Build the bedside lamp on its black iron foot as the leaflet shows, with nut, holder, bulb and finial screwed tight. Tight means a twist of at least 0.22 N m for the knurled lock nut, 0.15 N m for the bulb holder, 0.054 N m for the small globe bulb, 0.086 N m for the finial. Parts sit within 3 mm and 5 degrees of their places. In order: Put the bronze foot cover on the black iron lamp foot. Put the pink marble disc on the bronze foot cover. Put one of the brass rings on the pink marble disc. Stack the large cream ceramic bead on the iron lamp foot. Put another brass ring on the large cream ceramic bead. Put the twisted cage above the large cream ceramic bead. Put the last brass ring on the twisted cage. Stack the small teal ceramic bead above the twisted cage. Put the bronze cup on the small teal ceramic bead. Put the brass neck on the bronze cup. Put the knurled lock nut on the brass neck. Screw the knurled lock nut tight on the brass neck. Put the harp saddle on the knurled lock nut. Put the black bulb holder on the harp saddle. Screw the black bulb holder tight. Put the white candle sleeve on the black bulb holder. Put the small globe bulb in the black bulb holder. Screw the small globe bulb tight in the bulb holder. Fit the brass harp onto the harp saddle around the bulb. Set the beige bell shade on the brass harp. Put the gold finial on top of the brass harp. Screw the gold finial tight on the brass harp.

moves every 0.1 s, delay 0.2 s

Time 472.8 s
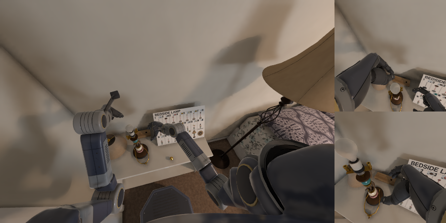C551 R470663342446582483469500595070t516504625i524589626m507589626r490541566l478539559e550632261 L438610338532587538577499437000t515459624i517447626m507456571r490459562l479460556e443629255

Lt500502501i500496501m500501503
Lt499520503i500476503m499499521
Lt499531503i501458502m498480546r500500502l500500501
Lt501542500i504453498m499448550l500500502
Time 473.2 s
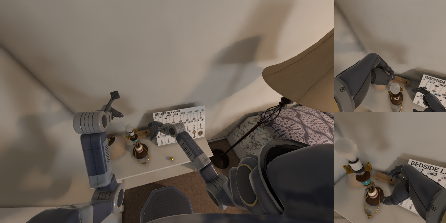C551 R470663342446582483469500595070t516504625i524589626m507589626r490541566l478539559e550632261 L438610338532587538577499437000t515460625i517447626m507457572r490459562l479460556e443629255

Lt501536496i505468496m501439533
Lt501525495i505485497r500500502l500500502
Li503492498m501480500
Lr500500502
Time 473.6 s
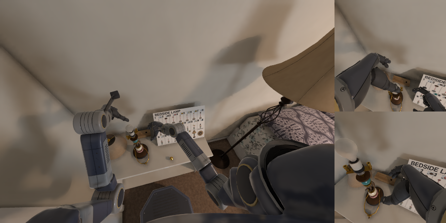C551 R470663342446582483469500595070t516504625i524589626m507589626r490541566l478539559e550632261 L438610338532587538577499437087t515504625i521400626m506405626r490459564l478460557e443629255

Lr500501501l500500501
R502496501500499501500 L499502494499498501500
R505491503499497502500 L497505486497496502500
R509484507499495503500 L496511477495492504500l501501501
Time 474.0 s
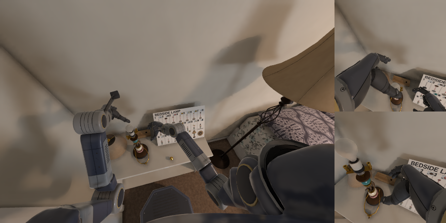C551 R470663342445582482469500595070t516504625i524589626m507589626r490541566l478539559e550632261 L438610338532587538578499437096t515513623i523396625m506394625r490460566l478460559e443629255

R512479510499493505500 L495517469494488505500
R514477511498491505500 L498523468493485504500
R514476511497491505500 L500528473494484503500
R514477512497492505500 L503533480495483502500
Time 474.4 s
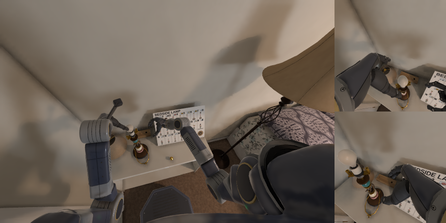C551 R474657345443579478463499593070t516504625i524589626m507589626r490541566l478539559e551631265 L436615329523591536584500446096t515513623i523396625m506394625r490460566l479461560e444630248

R513477512497492505500 L506537487496482501500
R512479510497492504500 L509539492497482500500
R509483508498494504500 L511540496499482500500
R506490505499496503500 L512541497500482500500
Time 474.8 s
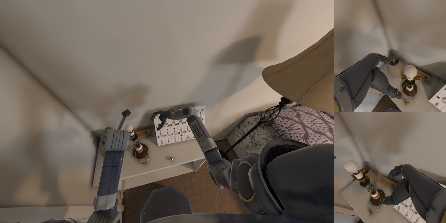C551 R480645351441573465450500586070t516504625i524589626m507589626r490541566l478539559e555629276 L437631320510594533596499474096t515513623i523395625m506394625r490460566l479461560e444632237

R502496501 L513541497500482499500
R500498498500500500500 L512541497500482498500
R499499498 L512541497499482499500
L512541497499482499500
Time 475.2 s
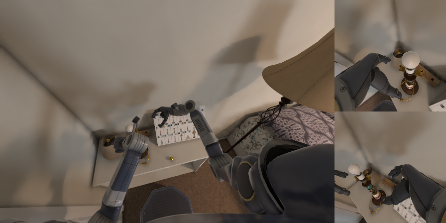C551 R482642352441570461445500584070t516504625i524589626m507589626r490541566l478539559e556627281 L442650319501594534600498501096t515513623i523395625m506394625r490460566l479461560e443632234

L512540498500482499500
L512540498500482499500
L511540498500482498500
L509542500501484498500
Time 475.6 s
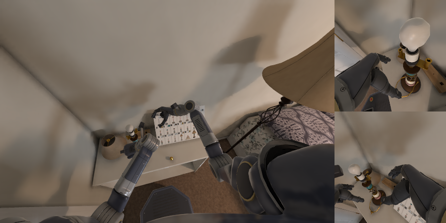C551 R482642352441571461446500584070t516504625i524589626m507589626r490541566l478539559e556627281 L447668318493594532596498528096t515513623i523395625m506394625r490460566l479461560e445632239

L507544504501488499500
L503538506500493499500
L500527506500497499500
L498515504
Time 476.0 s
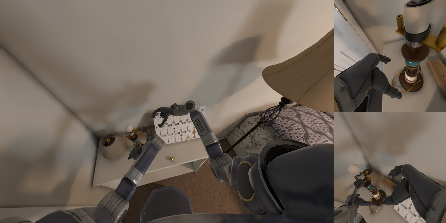C551 R482642352441571461446500584070t516504625i524589626m507589626r490541566l478539559e556627281 L451688319487594531587496548096t515513623i523395625m506394625r490460566l479461560e448631247

L499505501
hold
hold
hold
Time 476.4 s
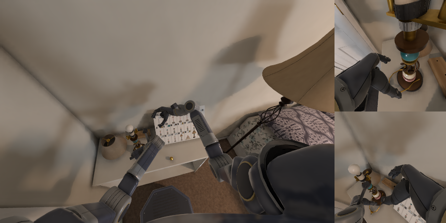C551 R482642352441571461446500584070t516504625i524589626m507589626r490541566l478539559e556627281 L450693321487594530587496550096t515513623i523395625m506394625r490460566l479461560e450630250

R500501499 L499501499
R500506499e502506502 L499506499e500506501
R500514499e502514502 L500514499e501515501
R500521499e500520501 L500521499e501520502
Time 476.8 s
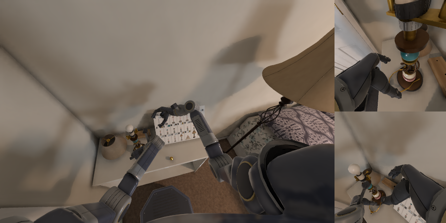C551 R482642352440571461446500584070t516504625i524589626m507589626r490541566l478539559e556627281 L450694321487594531587496550096t515513623i523395625m506394625r490460566l479461560e450630250

R500525499e499521500 L500525499e501520503
R500523499e500520500 L500523499e501520502
R500520499e500520501 L500520499e500520501
R500519499e500520501 L500519499500500500500e500520501
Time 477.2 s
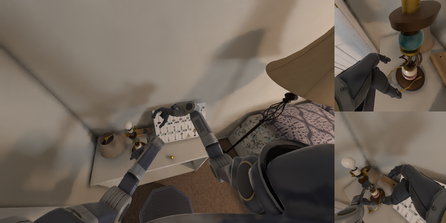C551 R482643352441571461445500584070t516504625i524589626m507589626r490541566l478539559e556626281 L450695321487594530587496550096t515513623i523395625m506394625r490460566l479461560e450629250

R499519498e500520501 L499519499e500520501
R499514498e501519503 L500514499e500520500
R500506499e501512503 L500506499e500513500
hold
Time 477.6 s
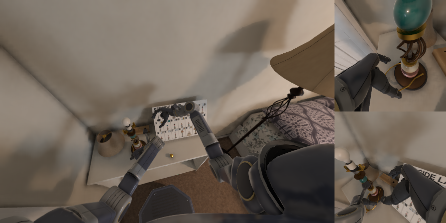C551 R482643352440570461446500584070t516504625i524589626m507589626r490541566l478539559e556626281 L450695321487594530587496550096t515513623i523395625m506394625r490460566l479461560e450628251

hold
hold
hold
hold
